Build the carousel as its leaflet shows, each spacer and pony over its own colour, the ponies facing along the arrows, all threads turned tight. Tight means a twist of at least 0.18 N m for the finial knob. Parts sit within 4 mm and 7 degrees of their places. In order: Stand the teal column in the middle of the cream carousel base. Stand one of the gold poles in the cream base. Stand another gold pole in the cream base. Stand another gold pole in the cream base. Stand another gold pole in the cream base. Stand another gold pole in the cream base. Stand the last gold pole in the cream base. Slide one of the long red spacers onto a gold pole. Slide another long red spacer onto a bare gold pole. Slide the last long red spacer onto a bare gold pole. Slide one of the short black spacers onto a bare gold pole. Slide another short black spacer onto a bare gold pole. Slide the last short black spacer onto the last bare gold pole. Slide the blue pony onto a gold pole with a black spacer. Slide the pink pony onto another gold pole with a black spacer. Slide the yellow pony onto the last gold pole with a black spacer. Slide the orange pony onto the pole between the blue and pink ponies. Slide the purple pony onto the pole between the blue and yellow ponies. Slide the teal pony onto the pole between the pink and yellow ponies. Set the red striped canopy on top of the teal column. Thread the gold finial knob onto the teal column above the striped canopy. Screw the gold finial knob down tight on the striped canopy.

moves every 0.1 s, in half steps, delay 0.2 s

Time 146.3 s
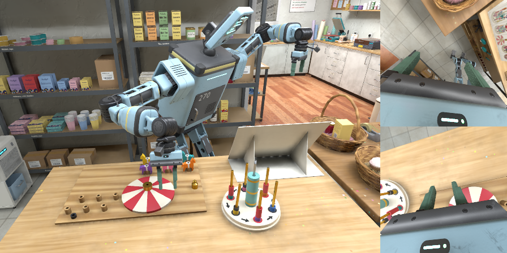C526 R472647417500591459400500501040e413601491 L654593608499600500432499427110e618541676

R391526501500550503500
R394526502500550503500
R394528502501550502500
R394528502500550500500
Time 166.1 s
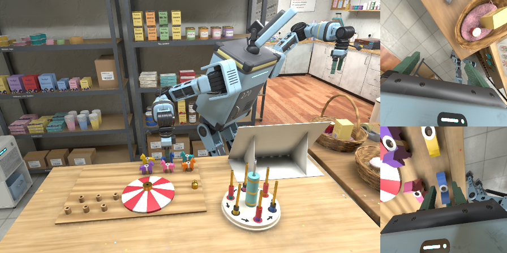C526 R467672506500600499490501599038e459616583 L714593613499600500432499427110e678541681

hold
hold
hold
hold
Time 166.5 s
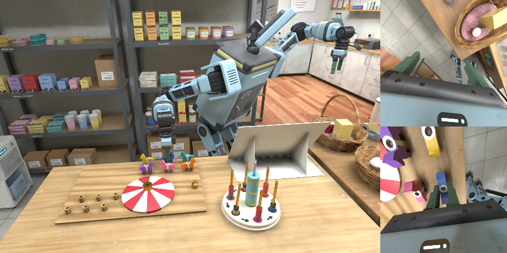C526 R467672506500600500490501599018e459616583 L714593613499600500432499427110e678541681

R500488500
R500466500
R500444500
R503426498
R518422487500494500500
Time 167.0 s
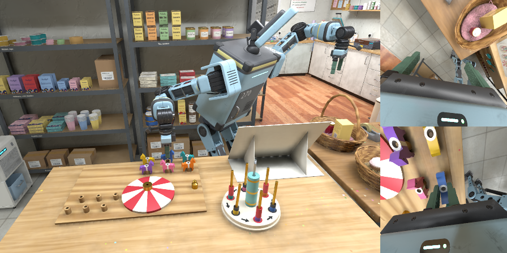C526 R467665506500600499490501599018e458614583 L714593613499600500432499427110e678541681

R536428471501490502500
R553434458501486502500
R563438451502482499500
R568444447502480499500
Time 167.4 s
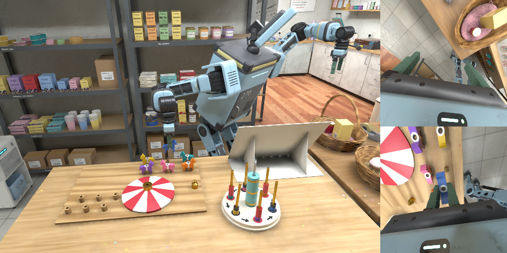C526 R475649500499600500483500599018e453607573 L713593613499600500432499427110e678541681

R571448445500480500500
R573450443500480500500
R574452442499480498500
R576454441499480498500
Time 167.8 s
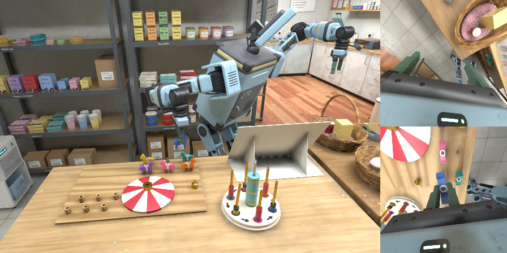C526 R490637488500600500468500595018e450603550 L713593613499600500432499427110e678541681

R576456441500480500500
R576458441500480500500
R576460441500480500500
R576462441500478500500
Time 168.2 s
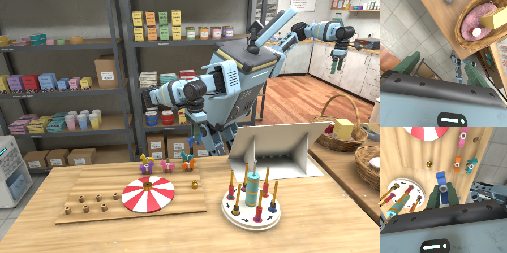C526 R507627475500600500454500589018e454597525 L713593613499600500432499427110e678541681

R577464440499478498500
R579466439499478498500
R579468439500478500500
R582472439500478500500
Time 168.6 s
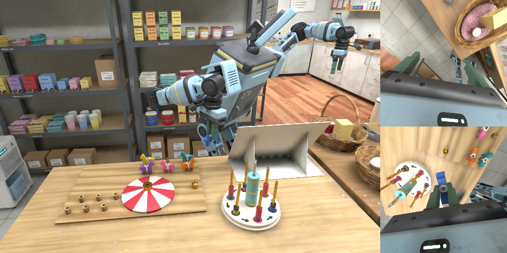C526 R524619462500600500439500580018e465591503 L713593613499600500432499427110e678541681

R582474439497478500500
R581478437497478500500
R582482436500478500500
R582490436500478500500
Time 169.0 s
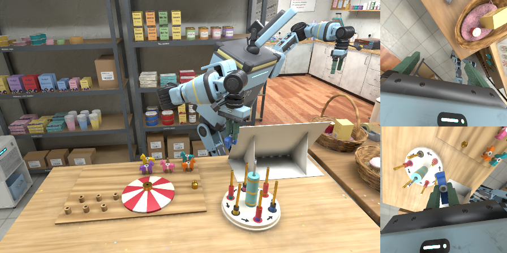C526 R542613449500600500427500568018e481583487 L714593613499600500432499427110e678541681

R582496436499478498500e581460457 Le500500500
R581506437497478500500
R579516436497478500500
R573538441500480500500
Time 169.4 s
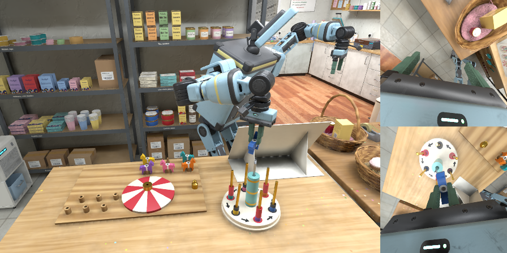C526 R561611435500600501416500555018e499575477 L714593613499600500432499427110e678541681

R563560448499482498500
R547578463497486500500
R524590479497492500500e527506492
R508584491
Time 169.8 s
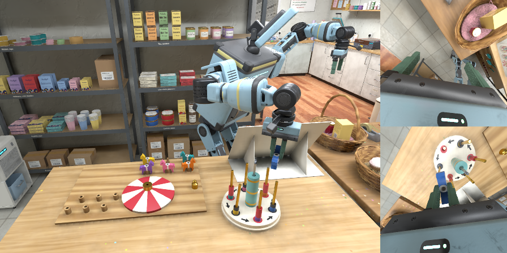C526 R575623424500600500410499543018e516574472 L714593613499600500432499427110e678541681

R499560496
R497538500
hold
hold
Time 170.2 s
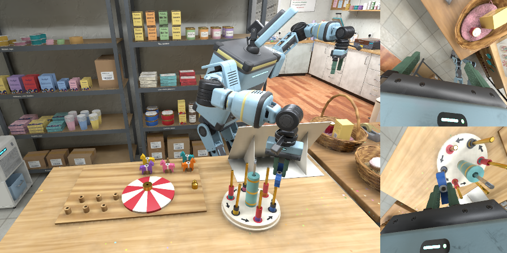C526 R576637422500600500409500542018e517576472 L713593613499600500432499427110e678541681

hold
R498502501
R498506501503500500500
R497508500
R497510500
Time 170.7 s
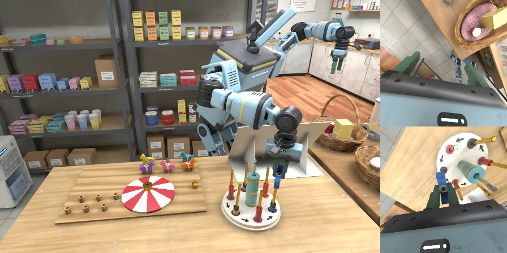C526 R576637423500600500409500542018e517576472 L714593613499600500432499427110e678541681

R498512501
R500512500
R500512500e501492502
R500508500
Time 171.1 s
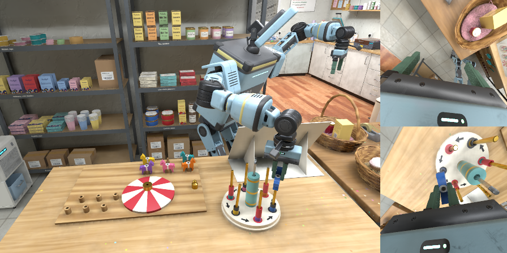C526 R576640423500600501409499542018e517577472 L714593613499600500432499427110e678541681

hold
hold
R500518500
R502538499499498498500
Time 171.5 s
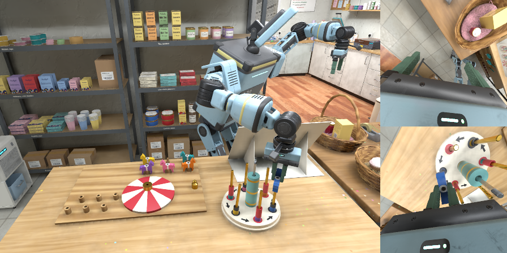C526 R576641423500600501409499542018e517576472 L714593613499600500432499427110e678541681

R502552499e508508497
R501560502e515500496
R501562502e518502497
R500558500e518506497
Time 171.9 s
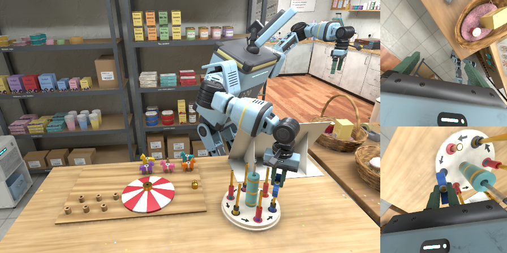C526 R576650422500600500409500541018e519577471 L713593613499600500432499427110e678541681

R497548500e516510495
R500534500500500500515e513506498
R500518500
hold
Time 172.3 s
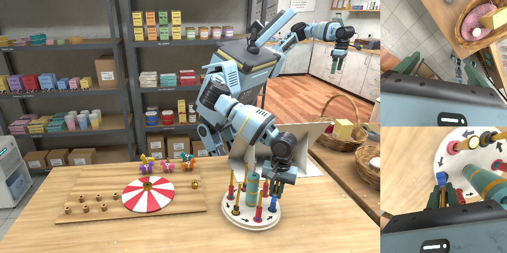C526 R576662422500600500409500541019e523579471 L714593613499600500432499427110e678541681

hold
hold
R500500500
hold
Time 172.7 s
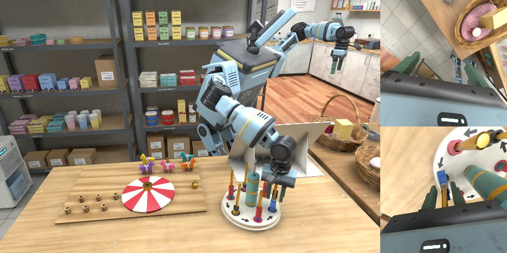C526 R576663422500600500409500541033e523579471 L714593613499600500432499427110e678541681

hold
R500478500
R500452500
R500424500
R498408501
R498398501e482466509
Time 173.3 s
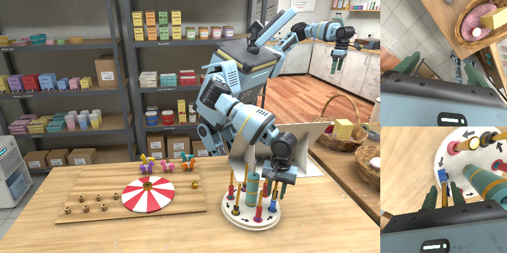C526 R576656422500600500409500541033e521575471 L714593613499600500432499427110e678541681

R494398505500502500500e479470508
R478404514501508502500e467472512
R461414524501512502504
R440436537500516500500
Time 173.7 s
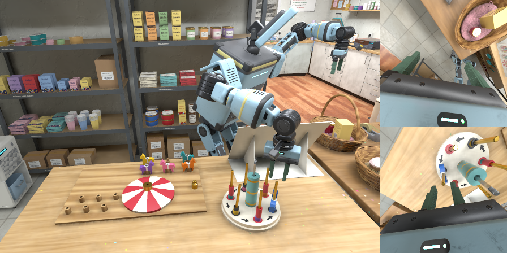C526 R575633423501600500409501542033e515567474 L714593613499600500432499427110e678541681

R425452546500522500500
R415474553501524502500
R413490554501524502500
R412502556503526500500
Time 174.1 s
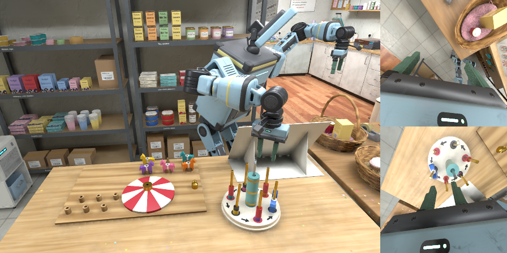C526 R561620432501600500416501554037e496569480 L713593613499600500432499427110e678541681

R412510556502526499500
R412518556501526502500
R412522556501526502500e443602550
R415526556501524502500e449592558
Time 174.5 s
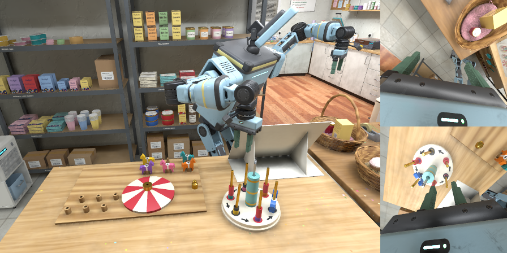C526 R541621444501600500428501569037e478588489 L714593613499600500432499427110e678541681

R413530554501524502500e450576567
R415530553501524502500e449554575
R413536554501524502500e448536584
R415538553501524502500e446520592
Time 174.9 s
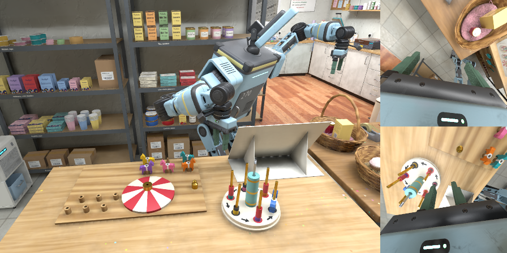C526 R523626456501600499442501582037e467605504 L714593613499600500432499427110e678541681

R415540553501524502500e448504598
R417540552501524502500e450490604
R419542553501524502500e456480608
R421542551500522500500e471488601
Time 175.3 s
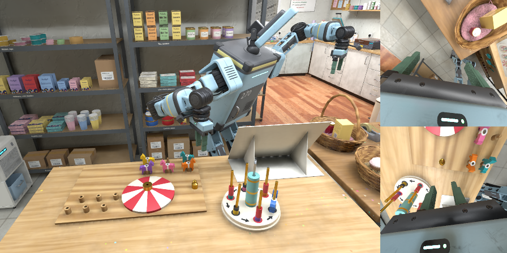C526 R504635468500600500458500591037e456607526 L714593613499600500432499427110e678541681

R421546549500522500500e482510600
R423550547500522500500e494518592
R423554547500522500500
R427558547500522500500
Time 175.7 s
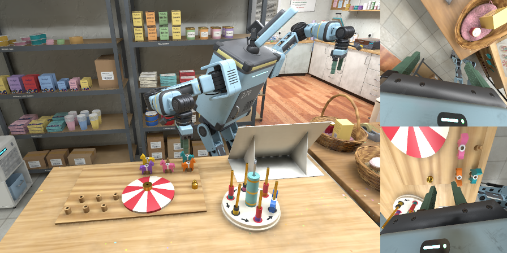C526 R486645479500600500475500597037e451608548 L714593613499600500432499427110e678541681

R435562543501520502500
R453560530501514502500
R473554518500508500500
R488544507
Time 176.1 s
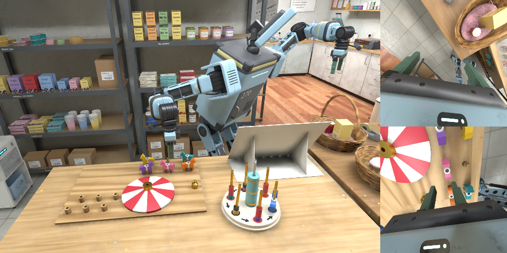C526 R471658488500600500490500600037e453612563 L713593613499600500432499427110e678541681

R497534502
R500528500
R500528500
R500524500
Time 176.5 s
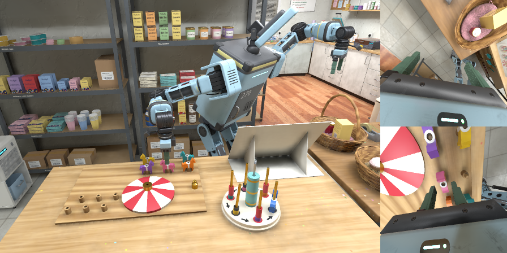C526 R469667490500600500492500600037e454614566 L714593613499600500432499427110e678541681

R500518500
R500510500
hold
hold
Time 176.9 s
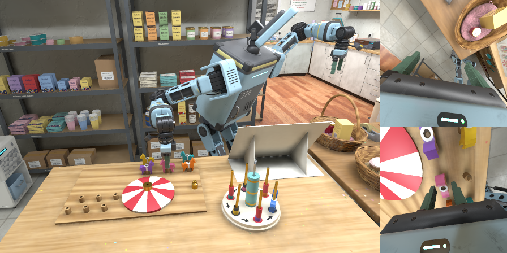C526 R469672490500600500492500600037e454616566 L714593613499600500432499427110e678541681

hold
R500500500500500500463
hold
hold
hold
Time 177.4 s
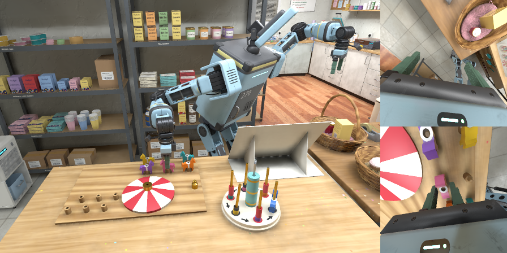C526 R469672490500600500492500600019e454616566 L714593613499600500432499427110e678541681

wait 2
R500488500
R500468500
R502448499
R502434499
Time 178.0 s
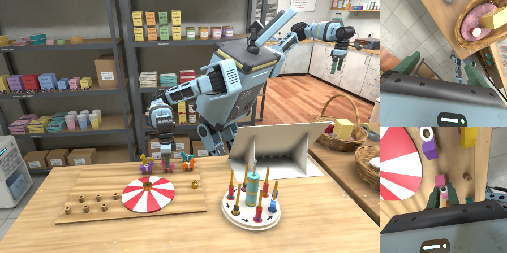C526 R469670490500600500492500600018e454615566 L713593613499600500432499427110e678541681

R514434495
R535442484
R557450473
R572456466
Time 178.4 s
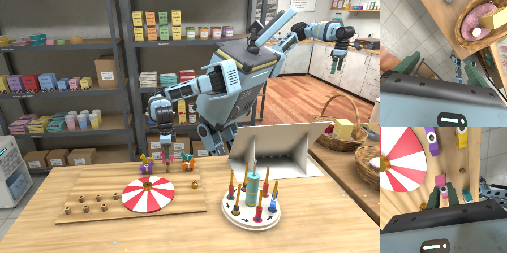C526 R471656489500600500492500600018e452611562 L713593613499600500432499427110e678541681

R581460465
R585462464500498500500
R586464461
R587466460
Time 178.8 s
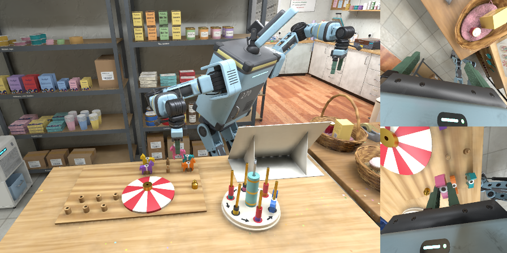C526 R487647482500600500492500600018e452609545 L714593613499600500432499427110e678541681

R587468460
R587470460
R587470460e530466406
R589472462e535462409
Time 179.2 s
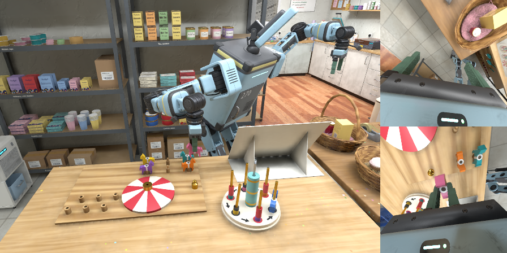C526 R506639473500600500491500600018e456604523 L714593613499600500432499427110e678541681

R589474462e543458411
R589476459
R590478460500498500500
R590480460
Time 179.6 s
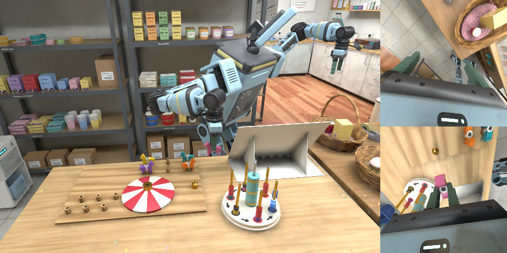C526 R526633464500600500491500600018e465595503 L713593613499600500432499427110e678541681

R590486460
R587492460
R572504466
R547524480
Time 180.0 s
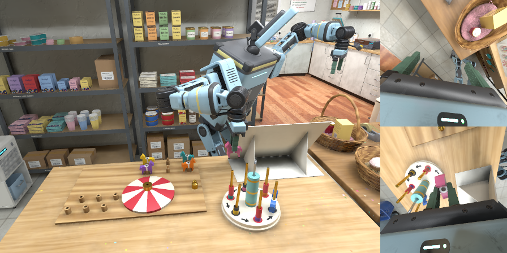C526 R546630456499600501491499600018e480586488 L714593613499600500432499427110e678541681

R523536490
R505536496
R500524500
R500512500
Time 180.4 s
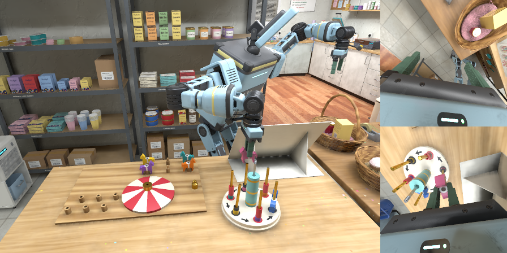C526 R555635451500600501491499600018e486583484 L714593613499600500432499427110e678541681

hold
hold
hold
R497502500
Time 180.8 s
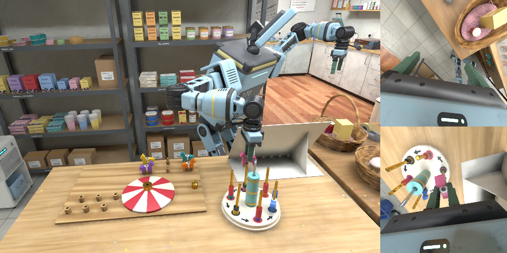C526 R555637451500600500491500600018e485584484 L714593613499600500432499427110e678541681

R497506500
R499510498
R500510500
R500510500499500498500
R500512500
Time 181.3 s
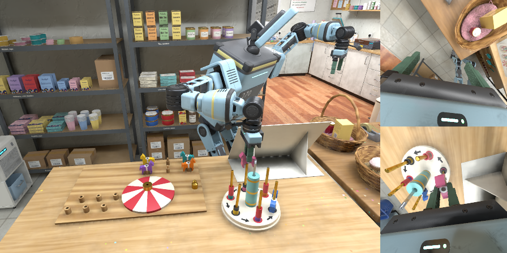C526 R555639451500600500491500600018e485584484 L714593613499600500432499427110e678541681

R500512500
R500508500
hold
hold
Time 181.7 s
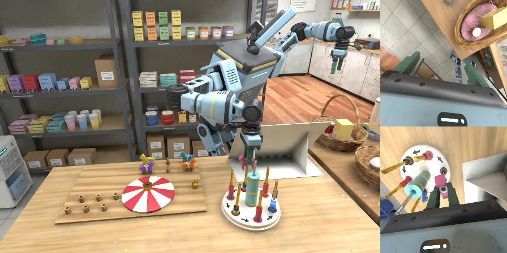C526 R555641451501600500491500600018e485584484 L713593613499600500432499427110e678541681

R500500500
hold
R500510500
R500526500
R502544499
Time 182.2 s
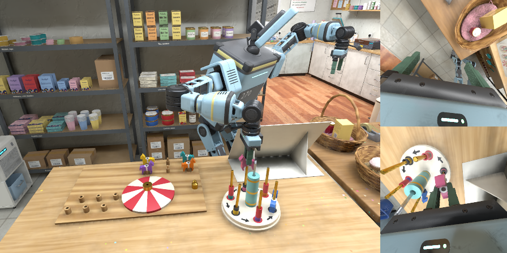C526 R555642451501600500491500600018e485584484 L714593613499600500432499427110e678541681

R502556499
R500562500
R498562501
R498554501
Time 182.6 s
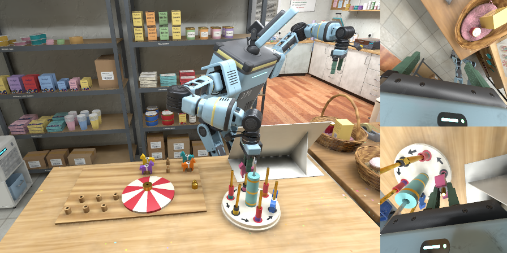C526 R555654451500600500491500600018e486585483 L714593613499600500432499427110e678541681

R500540500
R502524499500498500515
R500510500
hold
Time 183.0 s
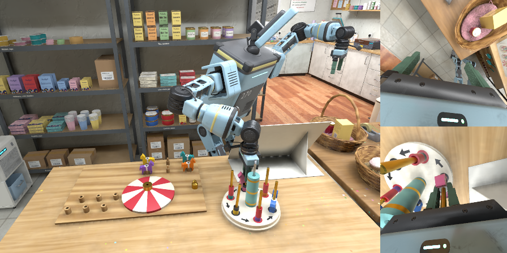C526 R555663451500600500490500600024e488586482 L714593613499600500432499427110e678541681

hold
R500500500
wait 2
R500478500
R500452500
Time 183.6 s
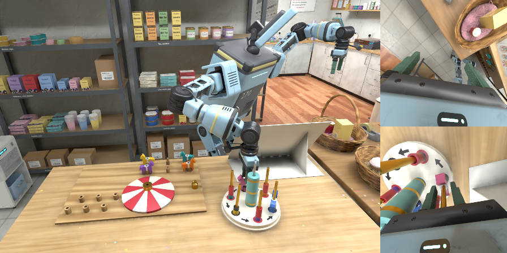C526 R555663451500600500490500599033e488586482 L714593613499600500432499427110e678541681

R500426500
R500412500
R497416502
R489430506
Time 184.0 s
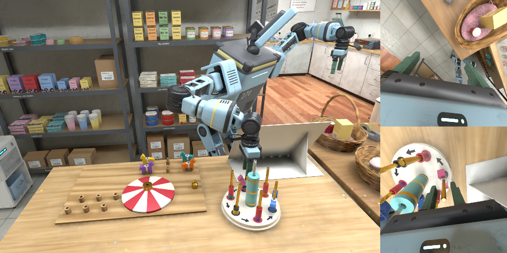C526 R555648451501600500490500599033e485585484 L713593613499600500432499427110e678541681

R465452516
R439472528500500500504
R419488538
R408496544
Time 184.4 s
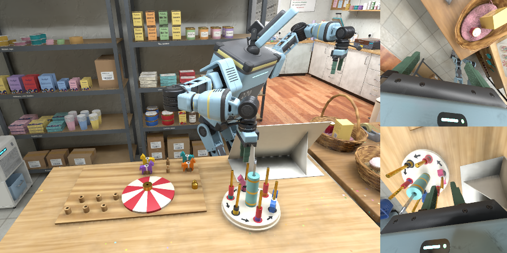C526 R547637455501600500490500599033e478588489 L714593613499600500432499427110e678541681

R405502543
R407506542
R408510544e447536587
R406512545501500502500e446510595
